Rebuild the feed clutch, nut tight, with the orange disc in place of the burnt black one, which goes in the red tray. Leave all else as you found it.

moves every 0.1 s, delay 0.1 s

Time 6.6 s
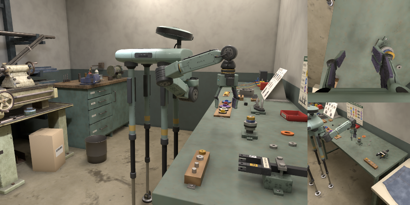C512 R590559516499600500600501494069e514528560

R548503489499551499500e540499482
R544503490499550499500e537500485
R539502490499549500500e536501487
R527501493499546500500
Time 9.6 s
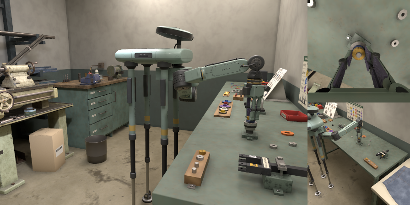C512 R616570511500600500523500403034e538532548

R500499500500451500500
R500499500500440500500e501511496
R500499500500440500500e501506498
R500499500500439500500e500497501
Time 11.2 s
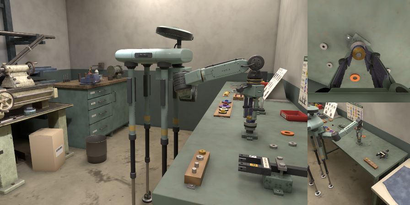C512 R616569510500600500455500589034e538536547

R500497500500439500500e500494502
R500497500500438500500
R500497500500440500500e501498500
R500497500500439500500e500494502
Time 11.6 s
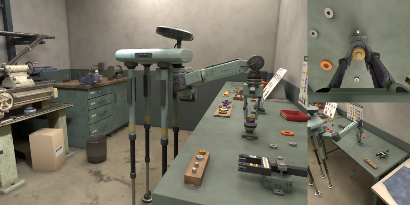C512 R616569510500600500406500534034e538536547

R500496500500438500500
R500496500500439500500e502506498
R500496500500443500500e503506497
R500496500500463500500e503503498
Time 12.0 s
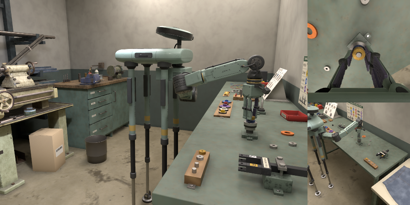C512 R616569510500600500413500450034e538537547

R500496500500485500500
hold
hold
R500496500500500500510
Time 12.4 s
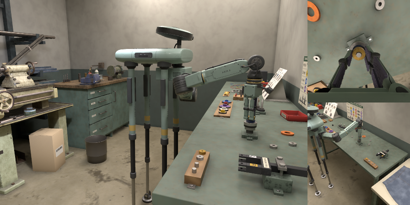C512 R616569510500600500427500432034e538538546

R500496500500500500508
hold
hold
R500502500500504500500
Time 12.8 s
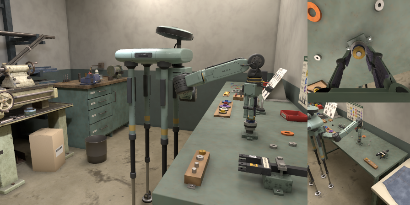C512 R616568510500600500427500432042e539537546

R499501500500524500500
R499501500500547500500e498491503
R500500500500558500500
R500500500500560500500e499487505
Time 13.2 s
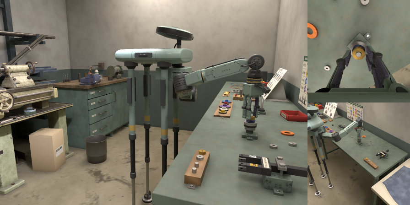C512 R616568510500600500405500470042e538536547

R500501500500561500500
R500500500500561500500e498486506
R500500500500561500500
R500500500500561500500
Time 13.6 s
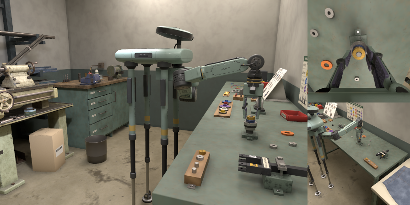C512 R616569510500600500422500562042e537530549

R500500500500560500500e499499501
R500500500500561500500
R500500500500561500500
R500500500500562500500e500499500
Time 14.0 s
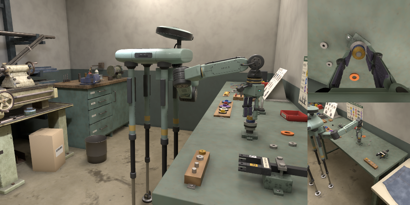C512 R616569510500600500485500599042e537529550

R500501500500561500500
R500501500500561500500e500503499
R499500500500561500500
R500500500500560500500
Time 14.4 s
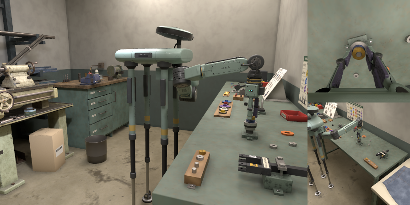C512 R616569510500600500574500567042e537529550

R500500500500560500500e501501499
R500500500500561500500
R500501500500562500500e500503499
R500501500500561500500
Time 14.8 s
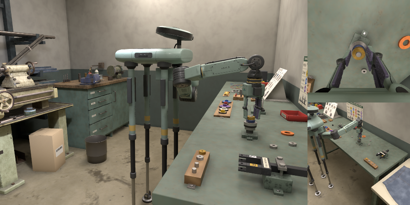C512 R616569510500600500600500498042e537529550

R500500500500562500500
R500500500500561500500e500502499
R500500500500561500500
R500501500500556500483e500501499
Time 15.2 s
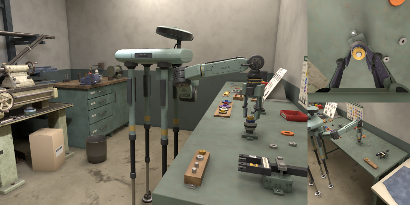C512 R616569510500600500563500422042e537528550

R500500500500538500500
hold
hold
hold
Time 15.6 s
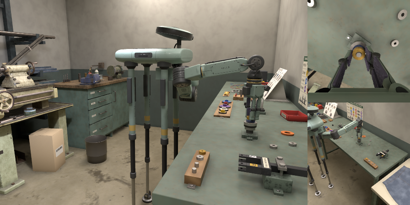C512 R616569511500600500524500403034e537528550

hold
R500500500499496500500
R500500500500476500500
R500500500500454500500
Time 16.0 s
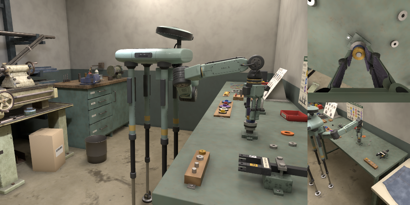C512 R616569511500600500529500404034e537528550

R500499500500441500500e501513495
R500499500500438500500
R500499500500439500500e501510496
R500499500500439500500
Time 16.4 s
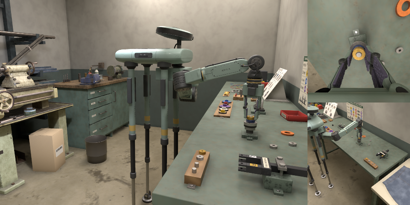C512 R616569510500600500590500456034e538534548

R500499500500440500500e499498501
R500499500501440500500e500496502
R500499500501439500500
R500498500500439500500e501498500
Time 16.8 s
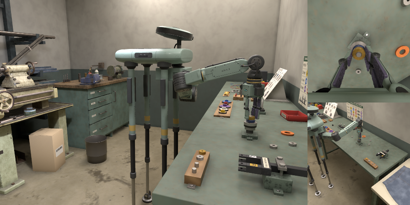C512 R616569510500600500587500549034e538536547

R500498500500438500500e499495502
R500498500500438500500
R500498500500439500500e500499500
R500498500500440500500e499494502
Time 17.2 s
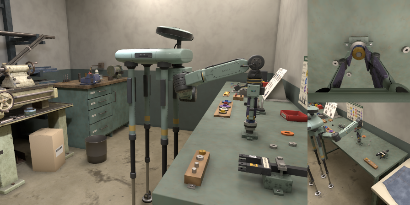C512 R616569510500600500528500596034e538536547

R500498500500440500500
R500498500500439500500e501499500
R500497500500438500500e501496501
R500497500500439500500e502499500
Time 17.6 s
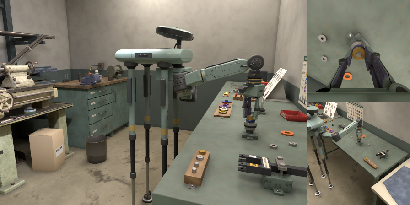C512 R616569510500600500446500584034e538536547

R500497500500438501500e502499500
R500497500500440501500e502495501
R500497500500440501500e502498500
R500497500500439501500e503500499
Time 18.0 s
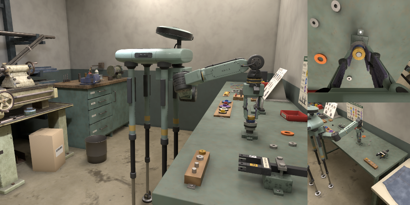C512 R616569511500600500401500513034e538535547

R500497500500439501500e501494502
R500496500500444500500
R500496500500463500500
Re501499500
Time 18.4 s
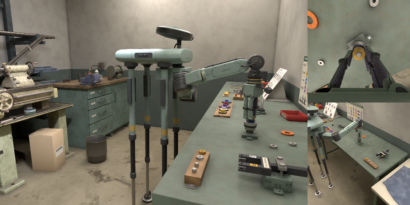C512 R616569511500600500423500437034e538535547

hold
hold
R500497500500500500510
R500497500500500500508
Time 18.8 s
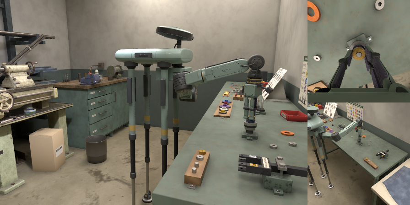C512 R616569511500600500427500432034e538535547

R500497500
hold
R500501500500504500500
R500501500500524500500
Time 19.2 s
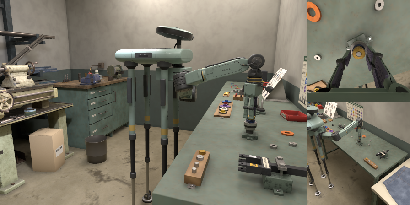C512 R616568510500600500426500432042e538535547

R499500500499546500500e498491504
R500500500499559500500e498486506
R500500500500561500500
R500501500500561500500e499487505
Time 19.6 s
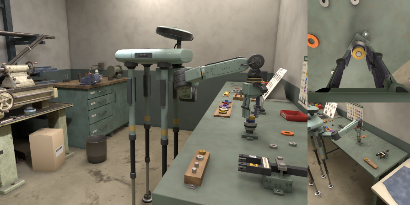C512 R616568511500600500400500501042e538531549

R499501499500562500500
R500500500500561500500e500497501
R500500500500560500500
R500500500500560500500e500502499
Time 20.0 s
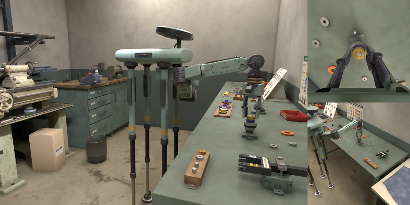C512 R616568511500600500428500569042e537528550

R499500500500562500500
R500501500500560500500
R500501500500560500500e499502500
R500500500499561500500
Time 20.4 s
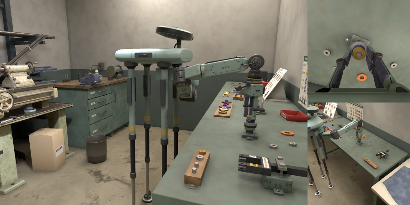C512 R616569510500600500508500600042e537528550

R500500500500560500500e500502499
R500500500500561500500
R500501500500562500500e500501500
R500500500500562500500e500504499
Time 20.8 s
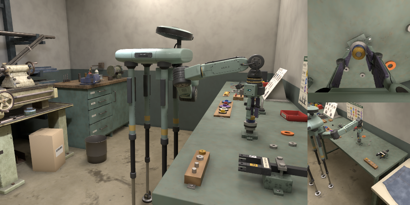C512 R616569510500600500581500559042e537528550

R500500500500561500500
R500500500500561500500
R500500500500561500500e500500500
R500500500500560500500
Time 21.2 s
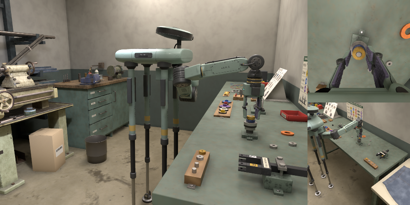C512 R616569510500600500597500476042e537528550

R500501500500560500500e500503498
R500501500500560500500
R500500500500558500482
R500500500500537500500
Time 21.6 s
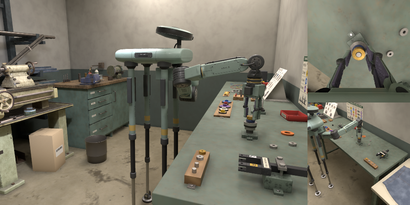C512 R616569510500600500545500411042e537529550

R500500500500515500500
R500500500
hold
hold
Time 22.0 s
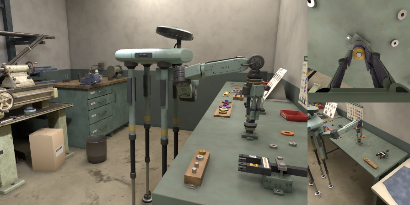C512 R616569511500600501523501403034e537527550

hold
hold
R500500500499496500500
R500500500499476500500
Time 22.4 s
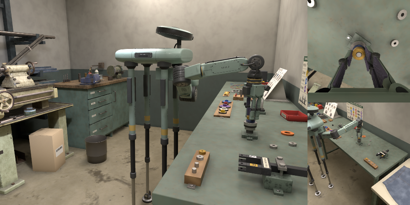C512 R616569511500600500525500403034e537527550

R500500500500453500500e500510496
R500499500500441500500
R500499500500439500500e501512495
R500499500500439500500
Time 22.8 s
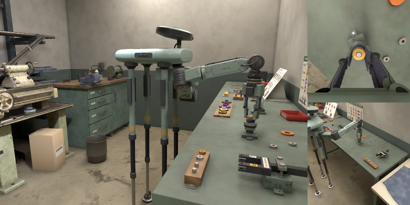C512 R616569510500600500577500436034e538531549

R500499500500438500500e501511496
R500499500500438500500e502507497
R500499500501440500500e500497501
R500499500501440500500e500497501
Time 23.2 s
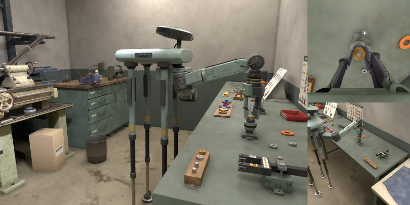C512 R616569510500600500595500530034e538535547

R500498500500440500500
R500498500500439500500e500498501
R500498500500440500500e499496502
R500498500500439500500
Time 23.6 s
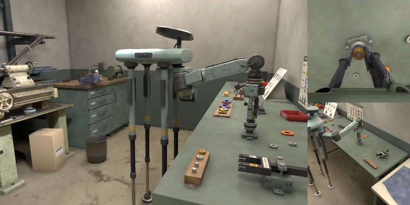C512 R616569510500600500550500587034e538535547

R500498500501438500500e502498500
R500498500500438500500e500494502
R500498500500439500500
R500497500500439500500e501499500
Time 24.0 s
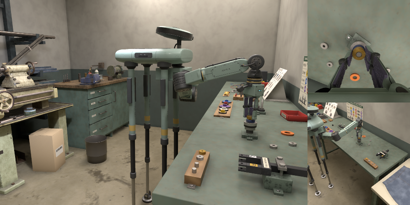C512 R616569510500600500456500590034e538536547

R500497500500438500500e499495502
R500497500500440500500
R500497500500440500500e501499500
R500497500500438500500e500494502
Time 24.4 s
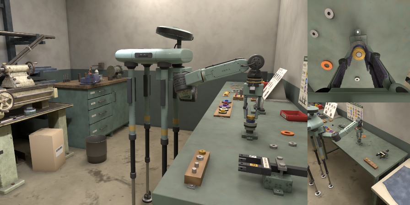C512 R616569510500600500406500535034e538536547

R500497500500438500500
R500497500500440500500e503505497
R500496500500443500500e502501499
R500496500500463500500e501496501
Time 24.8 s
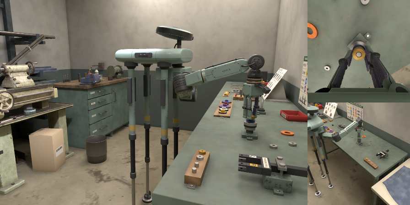C512 R616569511500600500413500451034e538536547

R500497500500485500500
hold
hold
R500497500499500500510
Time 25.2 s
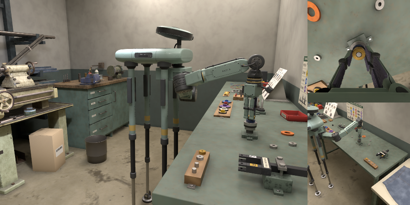C512 R616569511500600500427500432034e538536547

R500497500499500500509
hold
hold
R500501500501504500500
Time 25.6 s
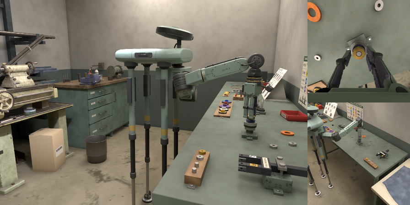C512 R616568511500600499427500432043e538535547

R500500500501524500500e500495502
R500500500500546500500
R499500500499559500500e498488505
R500501500500560500500
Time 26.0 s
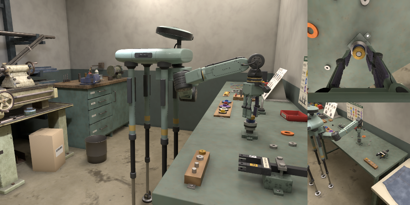C512 R616568511500600500402500480043e538533548

R500500500500560500500e499486506
R500500500500561500500
R499500500500561500500e500496501
R500501500500560500500
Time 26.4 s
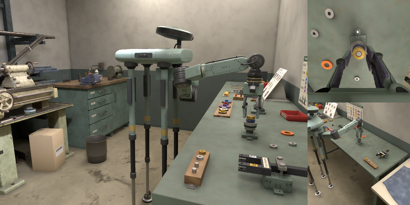C512 R616568511500600500421500561043e538529550

R500501500500562500500
R500500500500561500500e500500500
R499500500500561500500
R500501500500561500500e499501500
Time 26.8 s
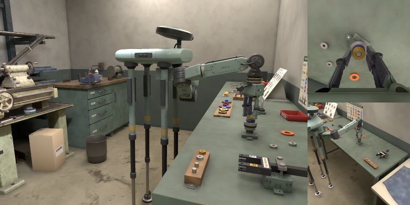C512 R616568511500600500486500599043e537528550

R500500500500560500500
R500500500500560500500
R500500500500561500500e500503499
R500500500500560500500
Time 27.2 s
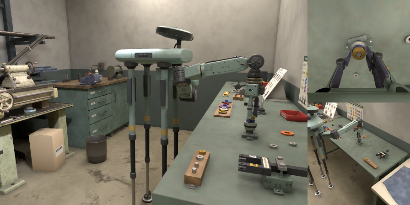C512 R616568510500600500566500575043e537528550

R500501500500562500500e500502499
R500500500500562500500e500501499
R500500500500561500500
R500501500500561500500e501501499
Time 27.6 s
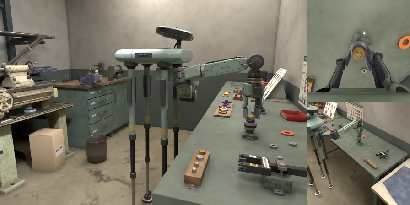C512 R616568511500600500600500497043e537529550

R500501500500561500500
R500500500500560500500e500499501
R500500500500561500500e501501499
R500500500500557500482
